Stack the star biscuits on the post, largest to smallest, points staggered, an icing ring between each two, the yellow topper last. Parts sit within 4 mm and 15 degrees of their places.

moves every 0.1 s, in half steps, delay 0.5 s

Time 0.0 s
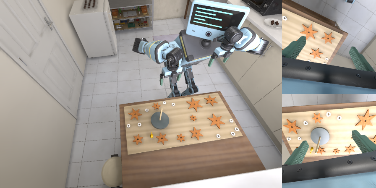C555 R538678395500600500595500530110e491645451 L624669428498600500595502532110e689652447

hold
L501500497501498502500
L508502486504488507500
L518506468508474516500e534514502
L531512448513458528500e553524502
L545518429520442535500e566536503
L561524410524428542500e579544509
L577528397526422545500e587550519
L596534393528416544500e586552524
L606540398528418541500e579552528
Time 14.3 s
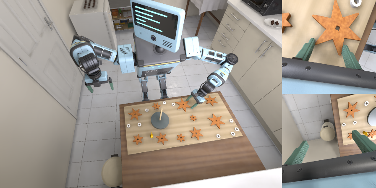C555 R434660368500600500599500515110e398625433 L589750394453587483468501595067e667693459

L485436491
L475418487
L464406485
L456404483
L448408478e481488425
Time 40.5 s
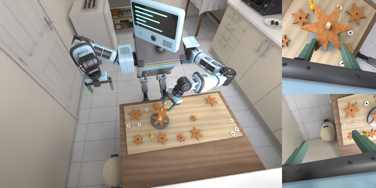C555 R434660368500600500599500515110e398625433 L533711366456587477455500589063e630672401

L501562502
L501546502
L501528502
L501512502
L501504502
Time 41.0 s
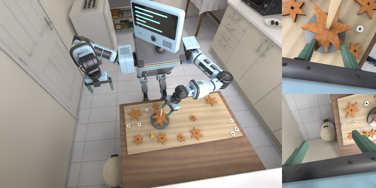C555 R434660368500600500599500515110e398625433 L533732366456587477455501589063e631683401

hold
hold
L501502502502500499513
hold
hold
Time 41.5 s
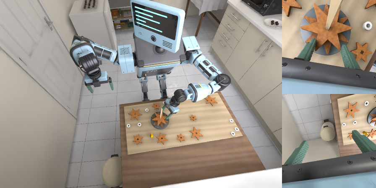C555 R434660368500600500599500515110e398625433 L533740366455586477455501589063e631689402

hold
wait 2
L509494504
L520488509
L537480517
L552476522
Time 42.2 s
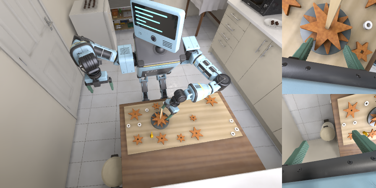C555 R434660368500600500599500515110e398625433 L533741366456587477455500589076e630689402

L571478508499498503500e561482549
L588484490499494506500e566482560
L597490477498492504500
L597496470498492504500
L595498464499492506500
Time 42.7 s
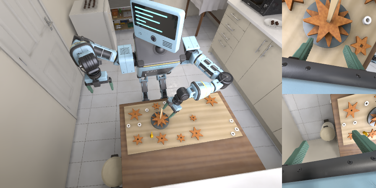C555 R434660368500600500599500515110e398625433 L541737369456587477455501589076e638687407

L595500464497492507500
L595500464496490505500
L594502462496490505500e526494545
L595502459496490505500
L595502459496490505466
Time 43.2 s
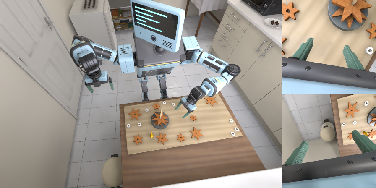C555 R434660368500600500599500515110e398625433 L567734363454584472449500586076e654685424

L596504461496490505500
L594506462496490505500
L594506462496490505500
L594508462495490503500
L593508460495490503500
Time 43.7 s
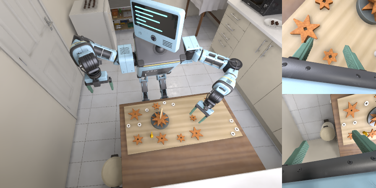C555 R434660368500600500599500515110e398625433 L593734353452581465441500581076e661685436

L596510461496490505500
L596512461496490505500e495504489
L594512462495490503500
L593512463495490503500
L590518467497490502500
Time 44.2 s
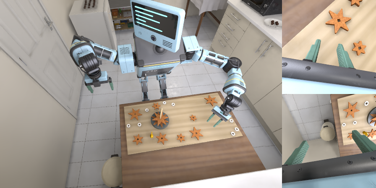C555 R434660368500600500599500515110e398625433 L620736342452577458434501575042e662687440

L573520473497494502500
L557516478497496502500
L536510487498496501500
L519506493
hold
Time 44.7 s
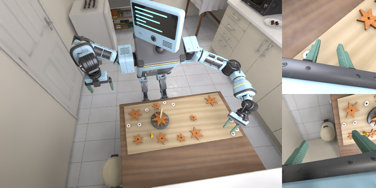C555 R434660368500600500599500515110e398625433 L646740332453573451428500569042e659690435

hold
L500500500
hold
L500502500
L499512503
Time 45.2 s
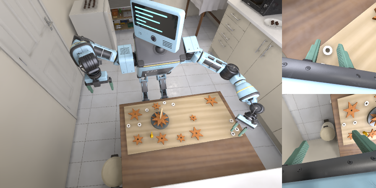C555 R434660368500600500599500515110e398625433 L655742329453572448426500568042e656692429

L498522504
L499526503
L500524500
L498520501
L500512500
L500506500
hold
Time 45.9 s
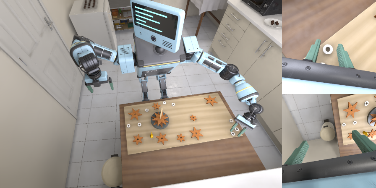C555 R434660368500600500599500515110e398625433 L655745329453572448426500567042e656694430

hold
L500504500502500499481
hold
hold
hold
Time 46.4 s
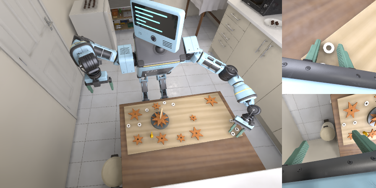C555 R434660368500600500599500515110e398625433 L655749329453572448426501567042e655696429

hold
hold
L497492502
L490480504
L481460503
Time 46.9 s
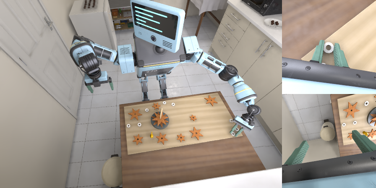C555 R434660368500600500599500515110e398625433 L655749329454572448426501567024e655695429

L467446507500502500500
L448436511500504500500
L431432515500504500500
L422436518501506502500
L416440520501506502500e512470519
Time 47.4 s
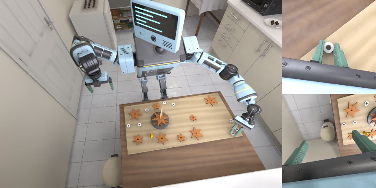C555 R434660368500600500599500515110e398625433 L653746330454572449426500567024e656694430

L413446519500506500500
L410450519500506500500
L408454520501506502500
L406454519499506503500
L406458519500506500500
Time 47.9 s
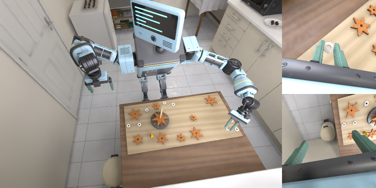C555 R434660368500600500599500515110e398625433 L636729334452572451429500570024e661687437

L405462522500508500500
L405464522500508500500e491480478
L406466519500506500500e487478472
L402468521501506502500
L402470521501506502500
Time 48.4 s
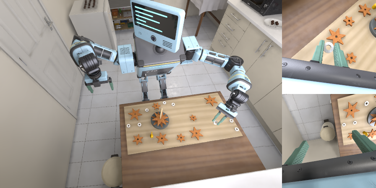C555 R434660368500600500599500515110e398625433 L611715339449572453432500573024e662682438

L402472521500506500500
L402474521500506500500
L401476522500506500500e470478455
L401478522500506500500
L401482522500506500500
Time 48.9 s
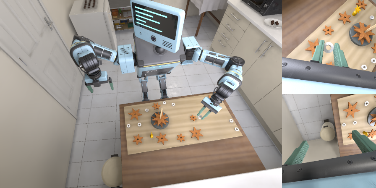C555 R434660368500600500599500515110e398625433 L584706345446572456437500577024e659677431

L401484522500506500500
L399490523500506500500
L402492521498506501500e444480452
L415496518
L431500515500504500500
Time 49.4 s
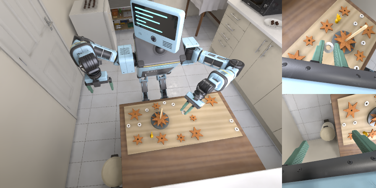C555 R434660368500600500599500515110e398626433 L556699351444572459441500581024e650672418

L453504511
L473502505
L488504503
L497506502
hold
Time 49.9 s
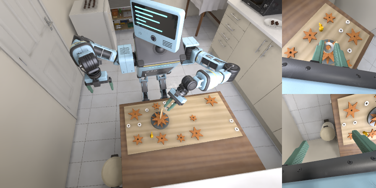C555 R434660368500600500599500515110e398625433 L530697356442572461445501584024e635667405

hold
hold
L498504501
L494508501
L496508500
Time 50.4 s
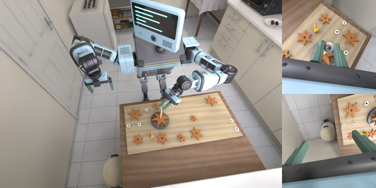C555 R434660368500600500599500515110e398625433 L525698358442572462446501584024e629667401

L500508500
L500508500
L500508500
L500514500
L501522502
L501540502
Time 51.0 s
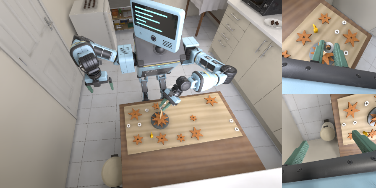C555 R434660368500600500599500515110e398625433 L524700358442572462446500584024e629668400

L500560500e502532499
L500578500e499540498
L500586500e500544500
L500592500
L501590502
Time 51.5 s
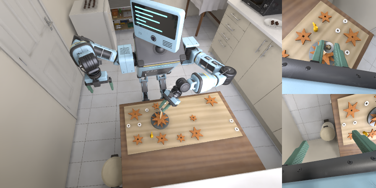C555 R434660368500600500599500515110e398625433 L524706358442572462446501584024e630672400

L501576502
L500554500
L500534500
L500514500
L500504500
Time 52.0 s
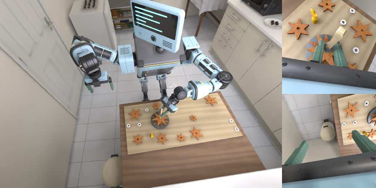C555 R434660368500600500599500515110e398625433 L524727358442572462446500584024e629682400

hold
hold
L500500500500500500513
hold
hold
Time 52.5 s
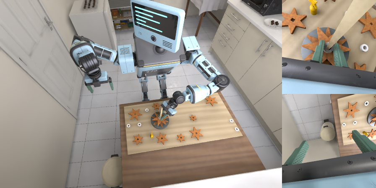C555 R434660368500600500599500515110e398625433 L524738358442572462446501584024e629691401

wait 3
L509496506e509488504
L520488513
L534480521
L548474531500500500540
L556462545504500495540
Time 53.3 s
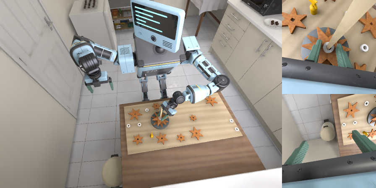C555 R434660368500600500599500515110e398625433 L524738358442572462446501584037e629691401

L552452557508498490536
L503454554509498487500e496452493
L452462547509498485500e447456453
L416480532509496485500e407468431
L402498517509496485500e387478429
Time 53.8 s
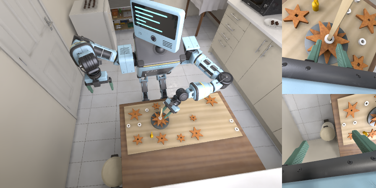C555 R434660368500600500599500515110e398625433 L532734363442572462446501584042e636688406

L398508507509496485500e375484437
L401516503512496485500e372490450
L401524503510498486500e373498464
L404532501509498487500e376506476
L411542501509496487500
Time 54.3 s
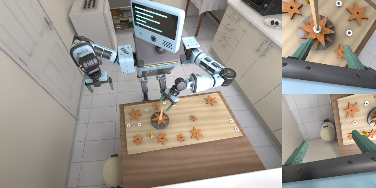C555 R434660368500600500599500515110e398625433 L528724375452581466443500582078e631677401

L421550502509496487500
L440552502506498491500
L463548502504498495500
L482534502502500496500
L494520501
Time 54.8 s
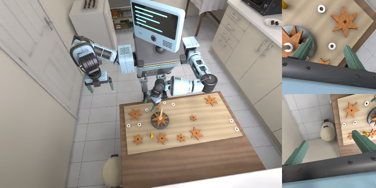C555 R434660368500600500599500515110e398625433 L497730376466591475441500580078e590676388

L498508501500500500500
L499502498
hold
hold
L499512498
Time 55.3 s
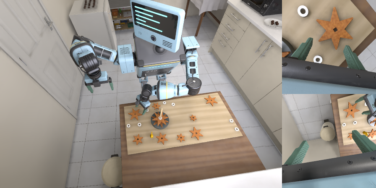C555 R434660368500600500599500515110e398625433 L486742377473594479439500579078e577681388

L500524496500502500500
L499528498
L499526498
L500520500
L500512500
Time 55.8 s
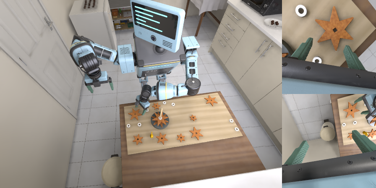C555 R434660368500600500599500515110e398625433 L485743377473594479439500579078e576682388

L500506500
hold
hold
L500500500500500500474
hold
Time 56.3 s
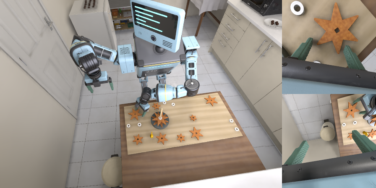C555 R434660368500600500599500515110e398625433 L485749376473594479440500580078e576686389

hold
hold
hold
L500500500500500500492
hold
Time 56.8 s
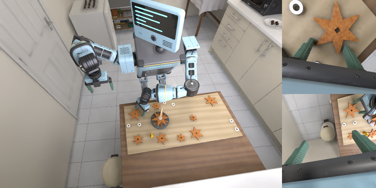C555 R434660368500600500599500515110e398625433 L485750376473594479440500580067e576686389

hold
L502490499500500500504
L503476498500502500500
L505458497500510500500
L508442495500518500500
L514430491500526500500
L520426490502532499500
L522426486502534499500e529460498
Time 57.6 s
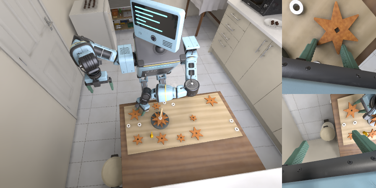C555 R434660368500600500599500515110e398625433 L485749376473594479440500580058e576686389

L524428485501536502500e528464499
L528432485501536502500
L530436481500536500500
L532440480500536500500
L534442479500536500500
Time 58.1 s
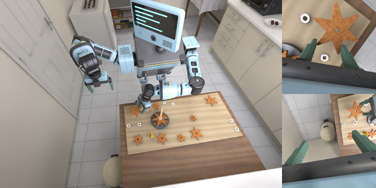C555 R434660368500600500599500515110e398625433 L488733375470594485457501590059e582678388

L538446478500536500500
L540450477500534500500
L545454474500534500500
L550456471500536500500
L554462469500536500500
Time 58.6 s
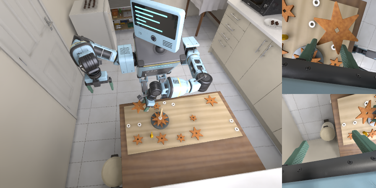C555 R434660368500600500599500515110e398625433 L496714370466594496490500599059e590670388

L559468466500536500500
L564480462502536499500
L565490461500534500500
L559502463500530500500
L549510469500524500500
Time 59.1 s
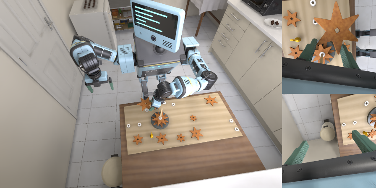C555 R434660368500600500599500515110e398625433 L509701363467594508524500597059e595667389

L535512480499516498500
L523510488499510498500
L510508494
L501508497
hold
